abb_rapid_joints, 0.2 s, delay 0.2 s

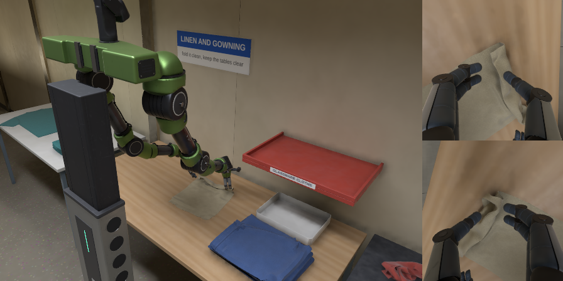R joints -13 25 42 49 -22 110, 678 -61 75, 28 3 -96, -73 -64 -23, 37, tips 0 -28 145, 12 27 146, -12 27 147. L joints -6 15 57 28 -21 135, 651 153 74, 27 4 -96, 87 -44 23, 37, tips 0 27 146, 12 -26 146, -12 -27 146. Torso joints 804. Base. Camera -600 -1007 1107, 69 58 -43, 65 -76 1
T_ROB_R: MoveAbsJ [-12.5,25.1,41.9,49.3,-21.8,109.7], vmax, fine, tool0;
T_ROB_R: g_MoveTo 37.4;
T_ROB_R: Set_thumb [0.0,-27.9,145.3];
T_ROB_R: Set_index [11.5,26.7,146.4];
T_ROB_R: Set_middle [-11.5,26.5,146.6];
T_ROB_L: MoveAbsJ [-5.9,15.0,57.4,28.3,-21.2,135.1], vmax, fine, tool0;
T_ROB_L: g_MoveTo 36.9;
T_ROB_L: Set_thumb [0.0,27.5,145.5];
T_ROB_L: Set_index [11.5,-26.5,146.4];
T_ROB_L: Set_middle [-11.5,-26.5,146.4];
Set_torso [803.9];
Set_base [0.0,0.0,0.0];

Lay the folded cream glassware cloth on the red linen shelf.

T_ROB_R: MoveAbsJ [-12.5,22.1,47.9,40.9,-24.2,118.6], vmax, fine, tool0;
T_ROB_R: Set_thumb [0.0,-27.9,145.6];
T_ROB_R: Set_index [11.5,26.9,146.7];
T_ROB_R: Set_middle [-11.5,26.9,146.7];
T_ROB_L: MoveAbsJ [-5.7,13.4,60.7,26.8,-24.7,137.3], vmax, fine, tool0;
T_ROB_L: g_MoveTo 36.8;
T_ROB_L: Set_thumb [0.0,27.8,145.3];
T_ROB_L: Set_index [11.5,-26.6,146.2];
T_ROB_L: Set_middle [-11.5,-26.6,146.3];
Set_base [-0.1,0.0,0.0];
